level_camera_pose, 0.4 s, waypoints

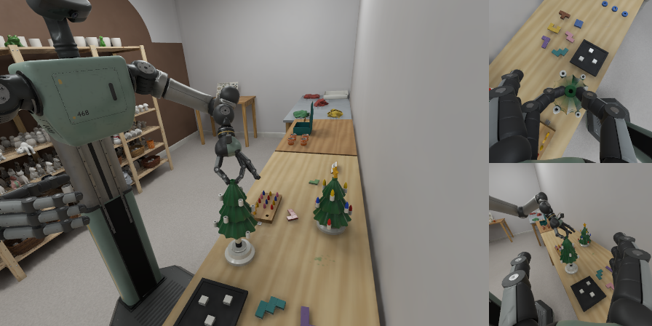R -339 196 351, 72 11 69, 69 3 -73, 126, tips 0 -75 145, 23 74 147, 0 74 147, -23 74 147. L -74 371 673, 7 80 -60, -99 1 -11, 12, tips 0 16 144, 23 -79 145, 0 -14 146, -23 -89 140. Base. Camera 688, -4 42 91, 100 9 0
R415549338572511569569503427126t500500500i500500500m500500500r500500500 L482593418507580440401501489012t500500500i500500500m500500500r500500500 B500500500

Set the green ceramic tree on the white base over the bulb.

L480596415508580440401502489000t500479490m500532482
